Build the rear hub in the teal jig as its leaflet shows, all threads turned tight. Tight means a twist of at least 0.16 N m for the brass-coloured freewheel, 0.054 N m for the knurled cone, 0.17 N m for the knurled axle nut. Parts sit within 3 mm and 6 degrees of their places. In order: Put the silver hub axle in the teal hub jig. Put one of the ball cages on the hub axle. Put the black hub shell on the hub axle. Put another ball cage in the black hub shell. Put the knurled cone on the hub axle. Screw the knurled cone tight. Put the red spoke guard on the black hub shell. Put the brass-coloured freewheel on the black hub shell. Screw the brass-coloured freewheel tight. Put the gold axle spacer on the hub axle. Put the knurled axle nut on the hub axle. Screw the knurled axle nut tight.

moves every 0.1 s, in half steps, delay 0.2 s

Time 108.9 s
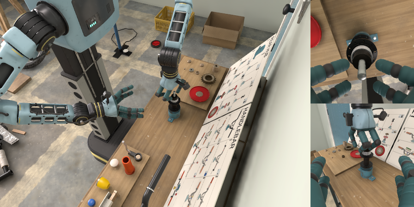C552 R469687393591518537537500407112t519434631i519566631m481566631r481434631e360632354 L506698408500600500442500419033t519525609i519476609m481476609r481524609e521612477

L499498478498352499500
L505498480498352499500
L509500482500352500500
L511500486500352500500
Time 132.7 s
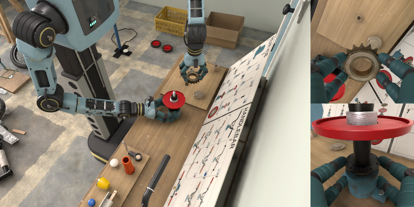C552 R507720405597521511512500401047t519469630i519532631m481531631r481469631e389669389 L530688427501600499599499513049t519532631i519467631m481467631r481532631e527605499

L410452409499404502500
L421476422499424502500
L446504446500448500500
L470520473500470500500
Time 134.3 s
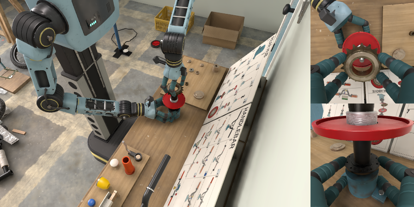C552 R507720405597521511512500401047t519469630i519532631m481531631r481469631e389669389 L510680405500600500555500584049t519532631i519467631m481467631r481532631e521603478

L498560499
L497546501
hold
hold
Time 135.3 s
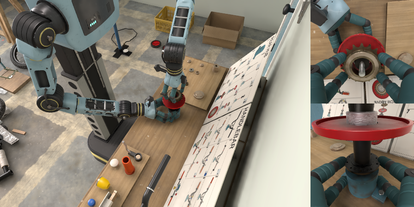C552 R507720405597521511512500401047t519469630i519532631m481531631r481469631e389669389 L510691405500600500555500584049t519532631i519467631m481467631r481532631e521609476

L499512502
L499512502
L499512502
L497512501
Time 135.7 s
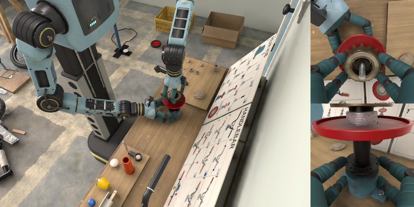C552 R507720405597521511512500401047t519469630i519532631m481531631r481469631e389669389 L510693405499600500555500584049t519532631i519467631m481467631r481532631e520610476

L497512501
L497512501
L497498501
hold
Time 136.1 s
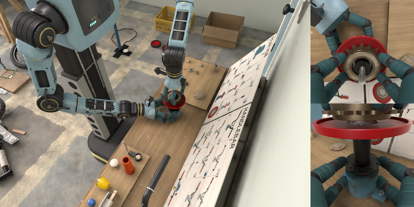C552 R507720405597521511512500401047t519469630i519532631m481531631r481469631e389669389 L510695405499600500555500584049t519532631i519467631m481467631r481532631e520611476

hold
hold
hold
hold
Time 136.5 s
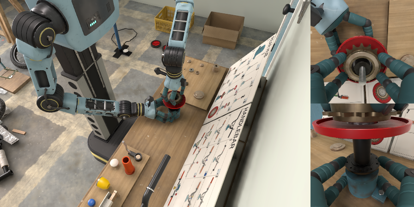C552 R507720405597521511512500401047t519469630i519532631m481531631r481469631e389669389 L510695405500600500555500584049t519532631i519467631m481467631r481532631e520611476

hold
L499498502500502500500
L499500502500510500500
L499500502500536500500
L499500502500568500500
L499500502500602500500
L499500502500624500500
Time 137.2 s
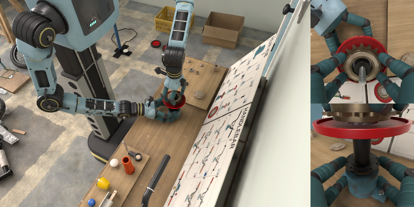C552 R507720405597521511512500401047t519469630i519532631m481531631r481469631e389669389 L510695405500600500560500580049t519532631i519467631m481467631r481532631e520611476

L497500501501636498500
L497500501501642498500
L497500501501644498500
L499500502500644500500
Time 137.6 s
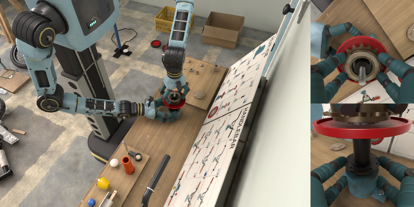C552 R507720405597521511512500401047t519469630i519532631m481531631r481469631e389669389 L510695405500600500596501528049t519532631i519467631m481467631r481532631e520611476

L499500502500644500500
L499500502500644500500
L497500501501644498500
L497500501499644497500e499492495
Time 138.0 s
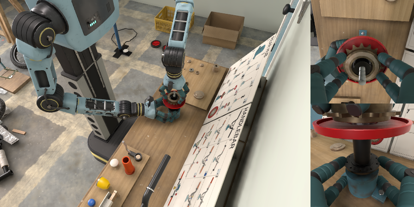C552 R507720405597521511512500401047t519469630i519532631m481531631r481469631e389669389 L510695405500600500590500457049t519532631i519467631m481467631r481532631e520611475

L497500501499644497500
L499500502500644500500
L499500502500644500500
L499500502500644500500
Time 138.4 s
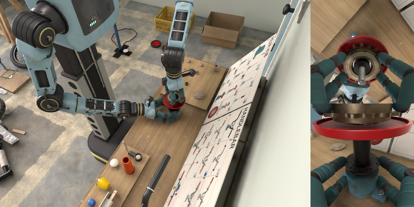C552 R507720405597521511512500401047t519469630i519532631m481531631r481469631e389669389 L510695405500600500518500402049t519532631i519467631m481467631r481532631e520610475

L499500502499644497500
L499500502499644497500
L499500502501644498500
L499500502500644500500
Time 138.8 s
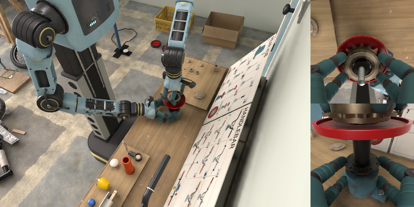C552 R507720405597521511512500401047t519469630i519532631m481531631r481469631e389669389 L510695405500600500440500420049t519532631i519467631m481467631r481532631e520610475

L499500502500644500500
L499500502500644500500
L499500502500644500500
L499500502500644500500
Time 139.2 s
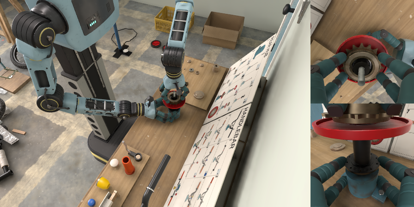C552 R507720405597521511512500401047t519469630i519532631m481531631r481469631e389669389 L510695405500600500400500491049t519532631i519467631m481467631r481532631e520610475

L499500502500644500500
L499500502500642500500e499494497
L499500502500630500500
L499500502500612500500
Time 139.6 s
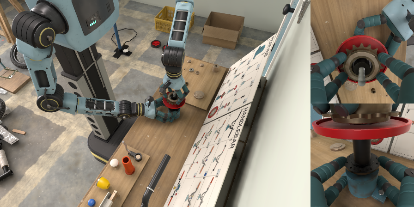C552 R507720405597521511512500401047t519469630i519532631m481531631r481469631e389669389 L510695405500600500427500568049t519532631i519467631m481467631r481532631e520610475

L499500502500574500500
hold
hold
hold
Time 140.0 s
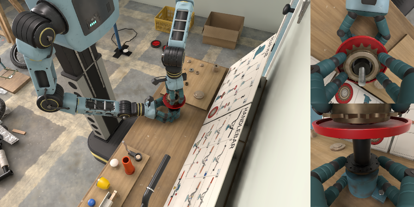C552 R507720405597521511512500401047t519469630i519532631m481531631r481469631e389669389 L510695405500600500484500599049t519532631i519467631m481467631r481532631e520609475

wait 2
Lt499481495i500529491m500529491r500472491
L499500502500496500500t499490498i500517496m500517496r500484496
L499500502500494500500t499501500i500502500m500502500r500499500
L499500502500488500500t500505500i500496500m500496500r500504500
L499498502500464500500r500505500
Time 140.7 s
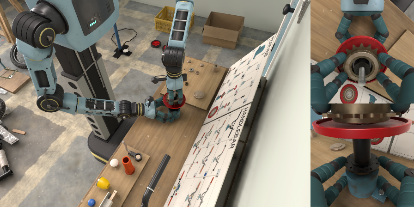C552 R507720405597521511512500401047t519469630i519532631m481531631r481469631e389669389 L510695405500600500489500599049t519532631i519467631m481467631r481532631e520609475

L497496501500432500500t500505500i500495500m500495500r500506500
L497494501500398500500t500501500m500498500r500503500
L497492501500376500500i500499500r500501500
L497494501500364500500
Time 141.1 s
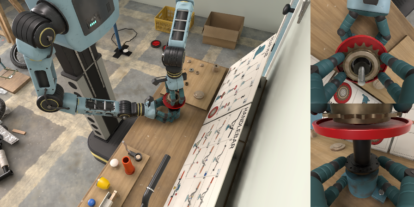C552 R507720405597521511512500401047t519469630i519532631m481531631r481469631e389669389 L510695406500600500477500597056t519536631i519464631m481464631r481535631e520610475

L498496499500360500500i500501500r500499500
Rt500520495i500467488m500470490 L497498501500358500500e499498497
L497498501500356500500
L499498502500356500500
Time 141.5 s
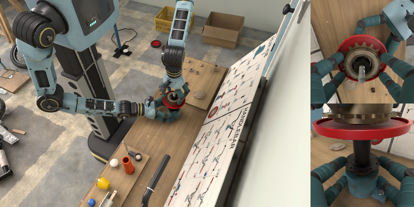C552 R507720405597521511512500401047t519469630i519532631m481531631r481469631e389669389 L510694405500600500414500551058t519537631i519463631m481463631r481537631e520610475

L499500502500356500500
L500500500500356500500
L498500499500356500500
L497498501500358500500
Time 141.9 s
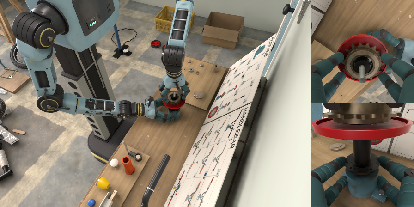C552 R507720405597521511512500401047t519469630i519532631m481531631r481469631e388669389 L510694405500600500402500481057t519537631i519463631m481463631r481537631e520609475

L497498501500358500500
L497500501500356500500e499498497
L497500501500356500500
L497500501500356500500
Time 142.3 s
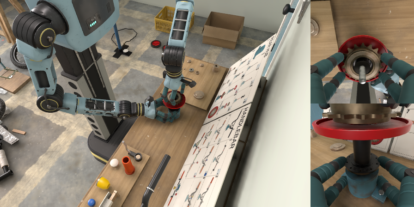C552 R507720405597521511512500401047t519469630i519532631m481531631r481469631e388669389 L510694405500600500457500410057t519537631i519463631m481463631r481537631e520610475

L499498502500358500500
L499498502500358500500
L499498502500356500500
L497500501500356500500
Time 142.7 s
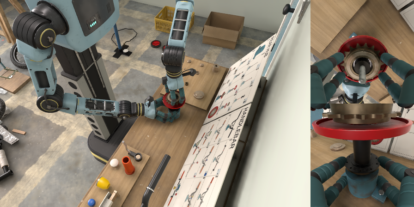C552 R507720405597521511512500401047t519469630i519532631m481530631r481469631e388670389 L510694405500600500537500407057t519537631i519463631m481463631r481536631e520610475

L497500501500356500500
L497500501500356500500
L497500501500358500500e498496496
L498502499500358500500
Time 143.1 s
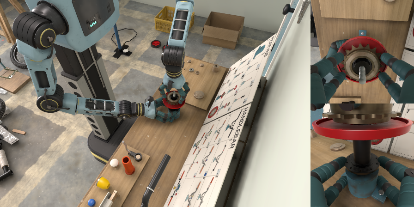C552 R507720405597521511512500401047t519469630i519532631m481530631r481469631e388670389 L510694405500600500594500465057t519537631i519463631m481463631r481536631e520610476

L498502499500360500500
L499504502500370500500
L499504502500388500500
L499502502500426500500
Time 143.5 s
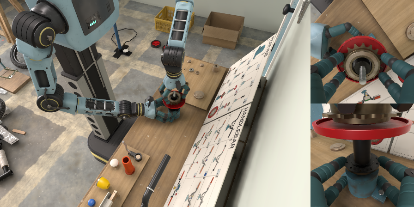C552 R507720405597521511512500401047t519469630i519532631m481531631r481469631e389669389 L510695405500600500593500536057t519537631i519463631m481463631r481536631e520610475

hold
L497500501498486499500
hold
hold
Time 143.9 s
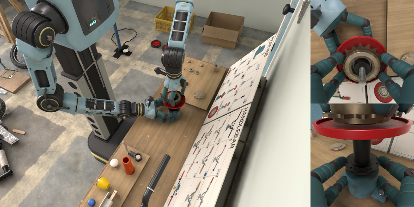C552 R507720405597521511512500401047t519469630i519532631m481531631r481469631e389669389 L510695405500600500557500582057t519537631i519463631m481463631r481536631e520611475

hold
hold
L497498501500502500500t500489500i500511500m500511500r500490500
L497498501500504500500t500495500i500508499m500508499r500492499
L497498501500506500500t500488498i500519496m500519496r500481496
